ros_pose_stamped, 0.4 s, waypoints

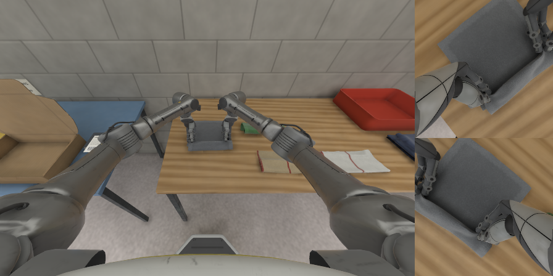R 661 -104 32, -75 7 -66, 66 12 -74, 0, tips 17 41 136, 28 55 136, 7 58 135, -11 49 129. L 654 87 31, -75 -6 -65, -66 13 74, 0, tips 17 -41 135, 26 -56 136, 6 -56 135, -11 -52 131. Base. Head 0 49. Camera 136 0 643, 66 0 -75, 0 -100 0
right_pose: {position: {x: 0.6615, y: -0.1043, z: 0.0316}, orientation: {x: -0.613, y: -0.673, z: 0.251, w: 0.330}}
right_gripper: {position: 0.0000}
right_thumb: {thumb_x: 0.0168, thumb_y: 0.0409, thumb_z: 0.1357}
right_index: {index_x: 0.0277, index_y: 0.0549, index_z: 0.1360}
right_middle: {middle_x: 0.0071, middle_y: 0.0580, middle_z: 0.1346}
right_ring: {ring_x: -0.0111, ring_y: 0.0487, ring_z: 0.1291}
left_pose: {position: {x: 0.6538, y: 0.0872, z: 0.0307}, orientation: {x: 0.611, y: -0.674, z: -0.252, w: 0.330}}
left_gripper: {position: 0.0000}
left_thumb: {thumb_x: 0.0168, thumb_y: -0.0407, thumb_z: 0.1352}
left_index: {index_x: 0.0260, index_y: -0.0558, index_z: 0.1362}
left_middle: {middle_x: 0.0064, middle_y: -0.0564, middle_z: 0.1349}
left_ring: {ring_x: -0.0114, ring_y: -0.0518, ring_z: 0.1311}
base: {forward: 0.0000, left: 0.0000, turn_left: 0.000}
head: {pan: 0.001, tilt: 0.848}

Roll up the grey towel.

right_pose: {position: {x: 0.6634, y: -0.1040, z: 0.0318}, orientation: {x: -0.613, y: -0.673, z: 0.250, w: 0.329}}
right_thumb: {thumb_x: 0.0219, thumb_y: 0.0814, thumb_z: 0.1155}
right_index: {index_x: 0.0193, index_y: 0.0327, index_z: 0.1255}
right_middle: {middle_x: 0.0062, middle_y: 0.0494, middle_z: 0.1305}
right_ring: {ring_x: -0.0111, ring_y: 0.0488, ring_z: 0.1292}
left_pose: {position: {x: 0.6541, y: 0.0870, z: 0.0302}, orientation: {x: 0.611, y: -0.675, z: -0.251, w: 0.329}}
left_thumb: {thumb_x: 0.0215, thumb_y: -0.0786, thumb_z: 0.1163}
left_index: {index_x: 0.0194, index_y: -0.0331, index_z: 0.1249}
left_middle: {middle_x: 0.0058, middle_y: -0.0472, middle_z: 0.1299}
left_ring: {ring_x: -0.0114, ring_y: -0.0516, ring_z: 0.1310}
base: {forward: -0.0002, left: 0.0000, turn_left: 0.000}
